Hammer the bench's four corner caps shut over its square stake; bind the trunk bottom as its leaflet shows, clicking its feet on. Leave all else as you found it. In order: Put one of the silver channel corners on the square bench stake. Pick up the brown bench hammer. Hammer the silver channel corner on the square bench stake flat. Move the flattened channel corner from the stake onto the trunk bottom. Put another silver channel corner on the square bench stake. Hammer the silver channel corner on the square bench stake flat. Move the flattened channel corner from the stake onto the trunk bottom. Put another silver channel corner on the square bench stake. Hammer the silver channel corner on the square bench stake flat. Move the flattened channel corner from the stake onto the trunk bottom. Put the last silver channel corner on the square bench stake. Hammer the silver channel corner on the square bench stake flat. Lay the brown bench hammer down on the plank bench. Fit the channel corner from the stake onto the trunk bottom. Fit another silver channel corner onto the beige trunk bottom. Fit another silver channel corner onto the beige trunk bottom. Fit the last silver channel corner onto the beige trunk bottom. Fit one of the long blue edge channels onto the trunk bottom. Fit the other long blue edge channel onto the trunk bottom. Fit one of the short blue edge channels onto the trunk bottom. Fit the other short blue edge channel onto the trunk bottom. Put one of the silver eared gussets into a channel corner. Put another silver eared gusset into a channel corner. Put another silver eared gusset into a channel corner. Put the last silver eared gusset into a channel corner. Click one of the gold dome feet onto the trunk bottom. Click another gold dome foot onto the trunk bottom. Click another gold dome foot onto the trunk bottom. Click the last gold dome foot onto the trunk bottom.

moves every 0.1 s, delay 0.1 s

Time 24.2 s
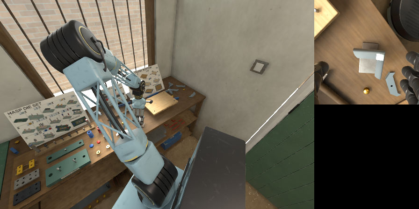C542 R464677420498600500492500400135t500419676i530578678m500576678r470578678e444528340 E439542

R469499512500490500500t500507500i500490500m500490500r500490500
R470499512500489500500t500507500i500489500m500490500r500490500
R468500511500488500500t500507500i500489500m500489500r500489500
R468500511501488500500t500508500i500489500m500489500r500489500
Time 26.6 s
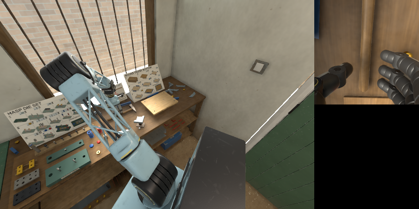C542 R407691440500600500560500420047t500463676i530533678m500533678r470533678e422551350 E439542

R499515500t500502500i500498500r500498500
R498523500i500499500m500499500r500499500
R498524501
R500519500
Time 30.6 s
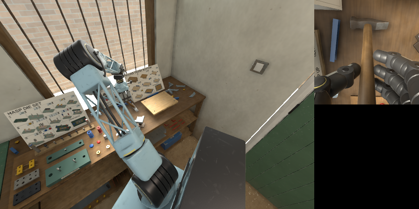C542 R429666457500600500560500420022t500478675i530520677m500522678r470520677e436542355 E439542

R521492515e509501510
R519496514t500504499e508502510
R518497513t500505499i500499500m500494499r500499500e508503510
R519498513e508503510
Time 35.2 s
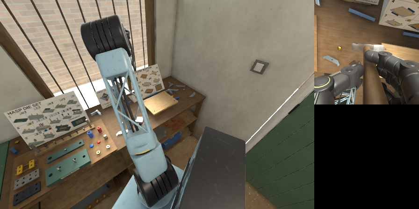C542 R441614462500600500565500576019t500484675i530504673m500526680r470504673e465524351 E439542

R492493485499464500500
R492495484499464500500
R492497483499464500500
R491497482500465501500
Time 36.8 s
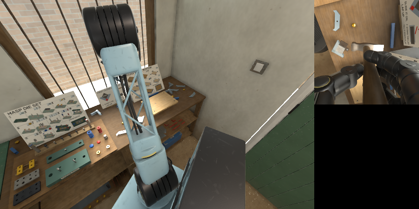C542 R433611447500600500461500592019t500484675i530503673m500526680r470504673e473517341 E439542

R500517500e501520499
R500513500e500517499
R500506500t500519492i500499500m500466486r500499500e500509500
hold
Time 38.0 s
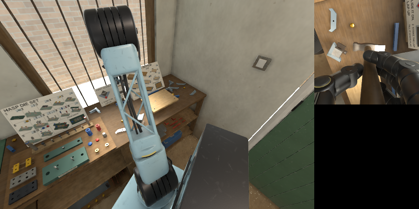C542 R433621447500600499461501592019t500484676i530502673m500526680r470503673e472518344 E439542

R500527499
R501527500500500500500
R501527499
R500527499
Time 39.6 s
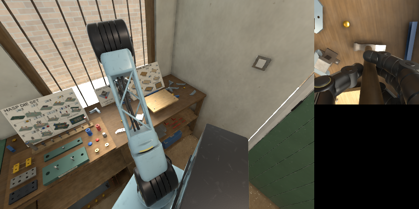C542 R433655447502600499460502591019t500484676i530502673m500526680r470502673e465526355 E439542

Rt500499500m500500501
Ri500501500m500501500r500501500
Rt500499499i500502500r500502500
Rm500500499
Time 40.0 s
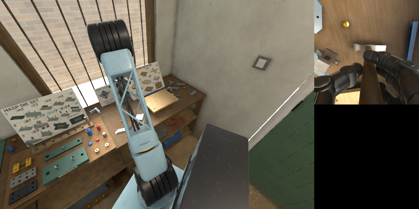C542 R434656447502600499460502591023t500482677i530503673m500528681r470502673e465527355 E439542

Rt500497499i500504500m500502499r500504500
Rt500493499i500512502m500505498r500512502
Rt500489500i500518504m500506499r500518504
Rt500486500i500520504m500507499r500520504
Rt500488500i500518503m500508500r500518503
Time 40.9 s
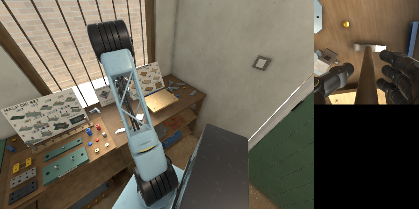C542 R434657447502600499460502591052t500464676i530532678m500539679r470532678e465527355 E439542

hold
Rm500497500
Rm500497499
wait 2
R500500499505502496500m500499500
R500499499510503492500
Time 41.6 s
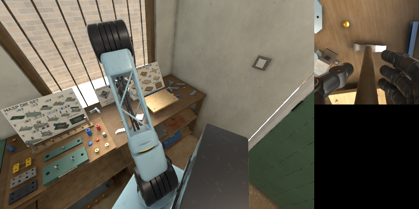C542 R434657447502600499460502591049t500463676i530534678m500535678r470534678e465527355 E439542

R499498498515504489500e486493478
R500499499517505487500e487493479
R500499499515504488500
R499499499511503491500
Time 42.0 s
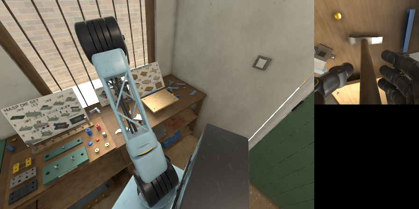C542 R434656447518597518465489593048t500463676i530534678m500534678r470534678e458524346 E439542

R499499499507501495500
Rt500501500i500498500m500499500r500498500
R501499500501500499500t500505500i500495500m500495500r500495500
Ri500495500
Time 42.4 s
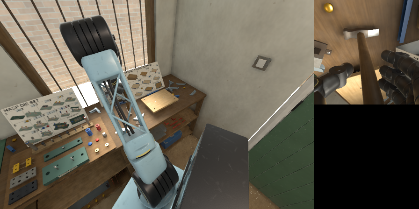C542 R434656447524594526466483593048t500463676i530534678m500534678r470534678e455524343 E439542

Rt500505500i500495500m500496500r500495500
R500500500t500505500i500495500m500496500r500495500
Rt500504500i500495500m500496500r500495500
Rt500504500i500495500m500496500r500495500
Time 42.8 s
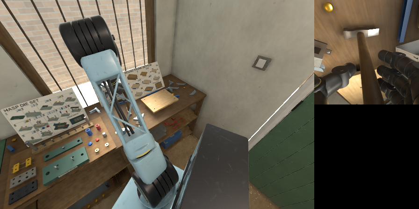C542 R434656447524594526466483593037t500469676i530528678m500529678r470528678e455524343 E439542

Rt500504500i500495500m500496500r500495500
Rt500504500i500495500m500496500r500495500
Rt500504500i500495500m500496500r500495500
Rt500504500i500495500m500496500r500495500
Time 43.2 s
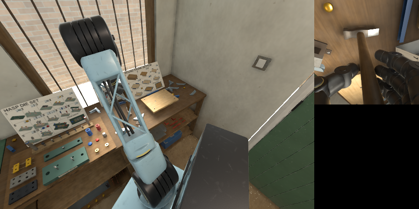C542 R434656447524594526466483593026t500474676i530521678m500524678r470521678e455524343 E439542

Rt500504500i500495500m500496500r500495500
Rt500499500i500495500m500501500r500495500
Rt500499500i500494500m500501500r500495500
Ri500494500r500495500
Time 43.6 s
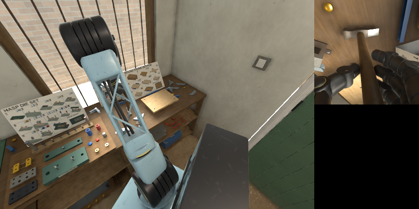C542 R434656447524594526466483593023t500476676i530516678m500523678r470516678e455524343 E439542

Ri500494500r500495500
Ri500494500r500495500
Ri500499500m500499500r500499500
Rt500510497i500495498m500494499r500496498
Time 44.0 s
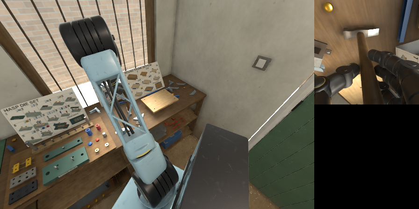C542 R434656447524594526466483593025t500475676i530509678m500523678r470510678e455524343 E439542

Rt500520492i500491495m500488496r500491495
Rt500526489i500487494m500485495r500488494
Rt500523490i500491496m500484494r500491496
Rt500518492i500494498m500482494r500494498
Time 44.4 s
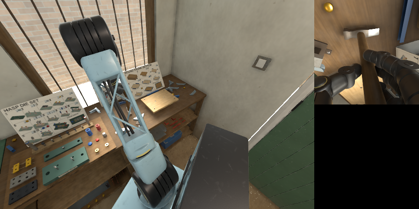C542 R434656447524594526466484593012t500486672i530499673m500522678r470500673e455524343 E439542

Rm500479492r500496499
Rt500515493r500497500
Rm500479492
Ri500499500m500479492
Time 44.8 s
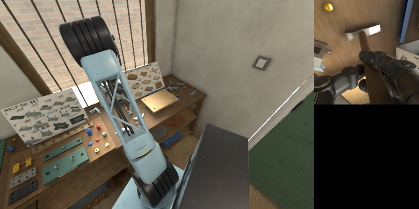C542 R434656447525594525466484593010t500488672i530495672m500521678r470495672e455524343 E439542

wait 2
R500493500
R500487500500500500500
R500481500t500515493m500478491r500499499
R500476499
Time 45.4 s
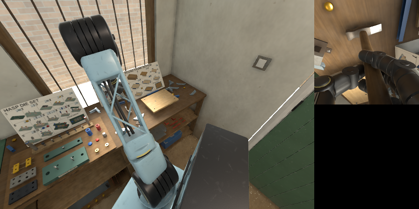C542 R434652447525594525466484593010t500488672i530495672m500521678r470495672e456523342 E439542

R500470499
R500465499
R500462500
R500461500
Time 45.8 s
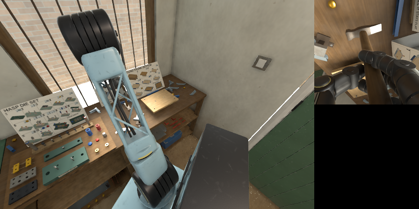C542 R434639447524594526466484593009t500488672i530495672m500521678r470494672e460519337 E439542

R500461500
R500461500
R500461500
R500462500
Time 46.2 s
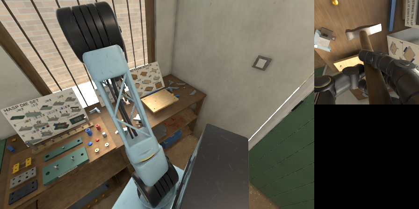C542 R434626447524594526466484593009t500488672i530495672m500521678r470494672e464516334 E439542

R500467500
R499474500
R499485500t500514494i500500501m500477491r500499500
hold
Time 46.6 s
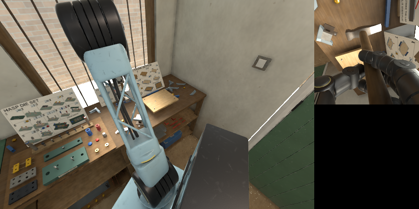C542 R434614447524594526466484593009t500488672i530495672m500521678r470494672e466514331 E439542

hold
hold
R501498500 B500500501
Rt500515493i500499500m500476490r500499500 B496500502
B490500503
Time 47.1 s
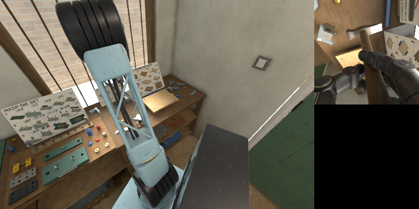C542 R434614447525594525466484593009t500488673i530494673m500521678r470493672e467514330 E439542

B482500505
B474500507
B466500510
B459500512
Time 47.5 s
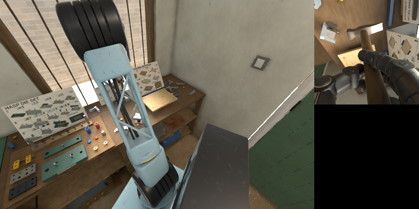C542 R434614447525594525466484593009t500488673i530494673m500520678r470493672e468514329 E439542

B453499514
B447499515
B441499516
R501498499i500500501m500475489r500499500 B436499516
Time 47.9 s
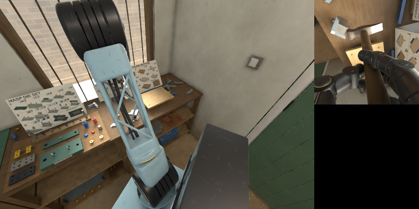C542 R434614447525593525466484593009t500488673i530494673m500520678r470493672e467514331 E439542

B432499518
B429499519
B426499521
R500498499 B424498521
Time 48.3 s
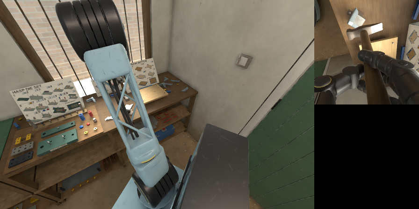C542 R434614447525594525466484593009t500488674i530493673m500520678r470492672e467514330 E439542

B424498522
B424498520
B425499519
B427499519
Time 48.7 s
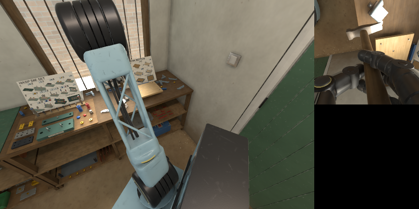C542 R434614447525594525466484593009t500488674i530493673m500520678r470492672e470514328 E439542

B429499520
B433499519
R500498500 B437499517
B442499516
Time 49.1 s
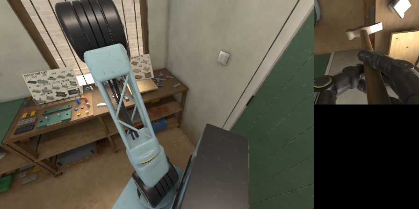C542 R434614447525594525466484593009t500488674i530493673m500520678r470492672e466514331 E439542

B447499515
B453499513
Rt500515494m500474489 B460499510
B467500508
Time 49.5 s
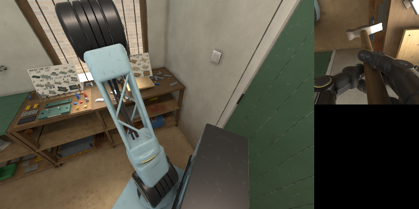C542 R434614447525594525466484593009t500488674i530493673m500520678r470492672e468514330 E439542

B475500506
B483500505
B491500503
Rt500516493m500473488r500499500
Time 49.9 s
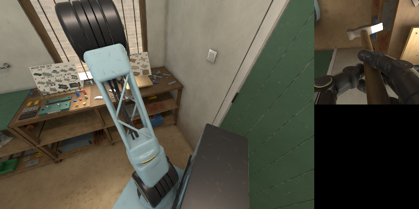C542 R434614447525594525466484593009t500488674i530493674m500520679r470492672e466514331 E439542

hold
hold
hold
hold
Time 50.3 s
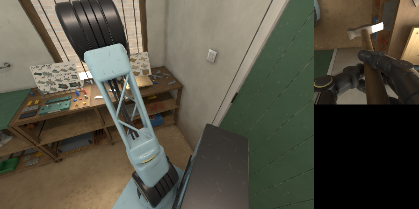C542 R434614447525594525466484593009t500488674i530493673m500520679r470491672e467514331 E439542

R500500500
R500505499e500507500
R500512499e501514499
R500519499e500521499
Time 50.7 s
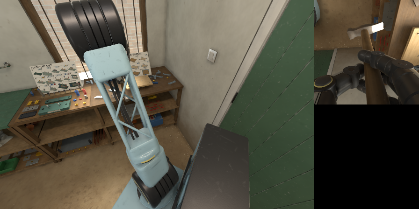C542 R434614447525594525466484593009t500488674i530493673m500520679r470491672e466514331 E439542

R500524500m500472487r500499500e500523500
R500526500e500524501
R500524500e500523500
R500521499e500522499
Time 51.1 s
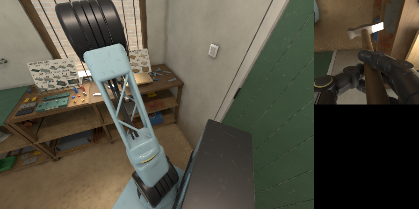C542 R434615447525594525466484593008t500488674i530493673m500520679r470490672e466515331 E439542

R500519499e501521499
R500520499e501521500
R500519500e501521499
R500519499e501522499
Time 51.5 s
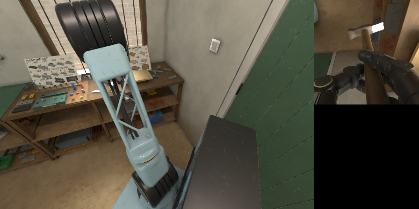C542 R434616447525594525466484593008t500488674i530493673m500520679r470490672e466513331 E439542

R500519499e501522499
R500518499e501522499
R500513500e501520498
Re501511499
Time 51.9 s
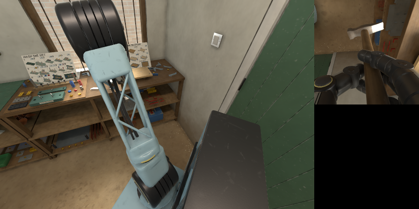C542 R434615447525594525466484593008t500488674i530493673m500520679r470490672e466513331 E439542

Ri500502502
hold
hold
hold
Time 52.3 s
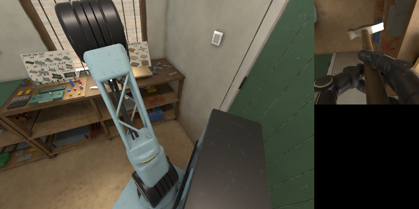C542 R434614447525594525466484593009t500488675i530493674m500520679r470490672e466514331 E439542

R494496506503499502500
R487494514506497505500
R480491521509494507500
R476488526511492508500
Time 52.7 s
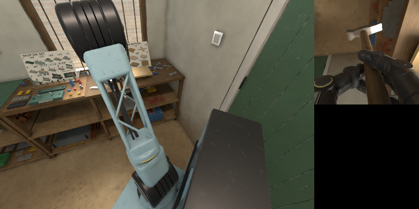C542 R430612452519593532463476590008t500488675i530493674m500520679r470490672e466514331 E439542

R470482532514490510500
R466478536516488511500i500502501m500471486
R465475536517488511500
R466474533518490512500
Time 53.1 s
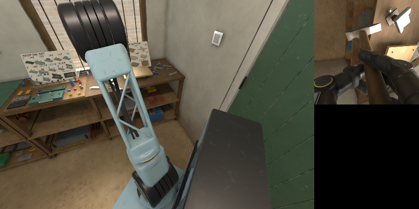C542 R416604466501586551455455577008t500488675i530493674m500519679r470490672e467515332 E439542

R470475528516493512500
R476478522514495511500
R482482516511497509500
R488487510508498507500
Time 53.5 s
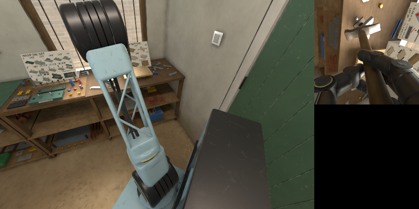C542 R405596476486575565458436564008t500488675i530492674m500519679r470490672e467515332 E439542

R494491505505499504500
hold
hold
R500498499502500502500
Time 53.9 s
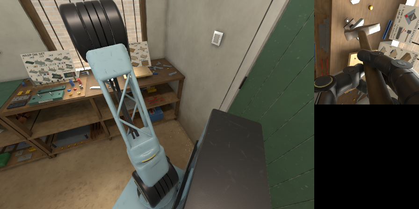C542 R403594478483573567459433562008t500488675i530492674m500519679r470490672e467515332 E439542

hold
R500498499502500502500
hold
Rt500515493i500503502r500499499
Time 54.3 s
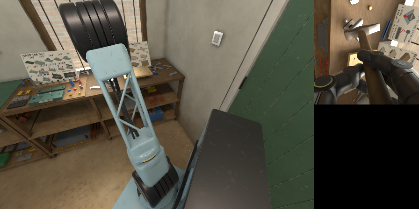C542 R403594478483572567459433561008t500488675i530492674m500519679r470490672e467515332 E439542

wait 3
R501498500
hold
hold
R500498499
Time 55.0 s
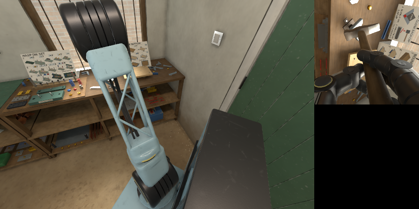C542 R403594478483572567459432561008t500488675i530492674m500519678r470490671e467515332 E439542

hold
R500498499502500502500
R499498501
R496497503503499503500
R492496506505499505500
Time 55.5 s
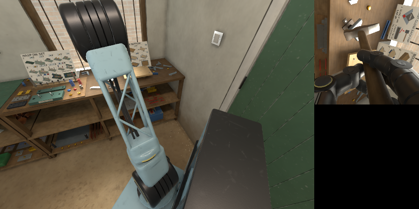C542 R403594478482571568460432561008t500488675i530492674m500519678r470490671e467515332 E439542

R489494508507499507500
R486492510508498508500i500505502m500471485
R485491512509497509500
R484489513510497511500
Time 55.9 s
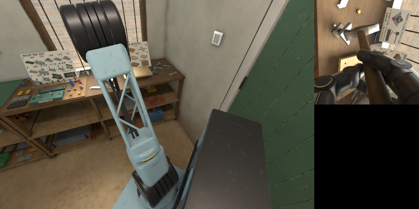C542 R397592483474563573465423554008t500487675i530491673m500518678r470490671e466516334 E439542

R482487513511498512500
R481485513512498513500
R481484512513497513500
R484482512514497514500t500516493i500507504m500472486
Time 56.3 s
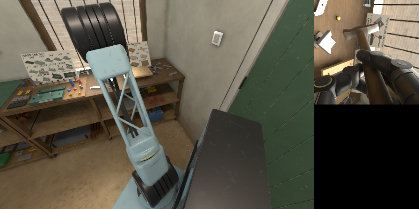C542 R389586489463548580476412541007t500487675i530491673m500518678r470490671e465517336 E439542

R486480511514498514500
R487480509513498514500
R489480508513498513500
R492481507513498512500e498503506
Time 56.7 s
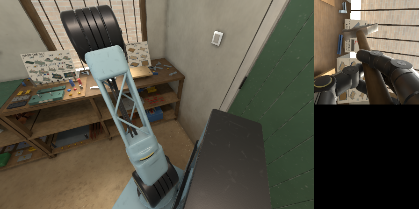C542 R384579492455530584489405528007t500487675i530491673m500517678r470490671e463518337 E439542

R493482505512498511500
R495483503511499511500
R496485502509499510500
R497488501508499508500
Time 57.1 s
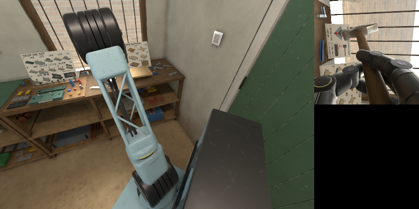C542 R380571494450511586502401514007t500487675i530490672m500517678r470490671e462519339 E439542

R499490501507500507500t500517493i500509505m500473486r500499500
R500493500505500505500
hold
hold
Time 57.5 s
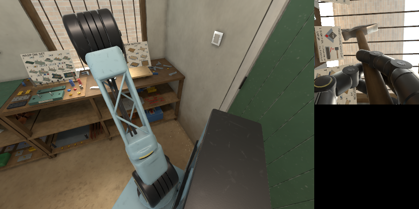C542 R380569495450505586506401510007t500487675i530490672m500517678r470490671e462520340 E439542

hold
R500499500503500504500
R503502501507500508500
R506508502510499512500t500518492i500511506r500498499
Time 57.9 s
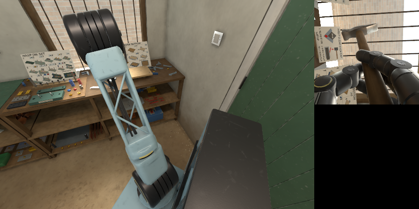C542 R380569495449503586508401509007t500486675i530490672m500517678r470490671e462520340 E439542

R510518501512499514500
R515528498512500514500
R521540492511501513500
R526550487510502512500
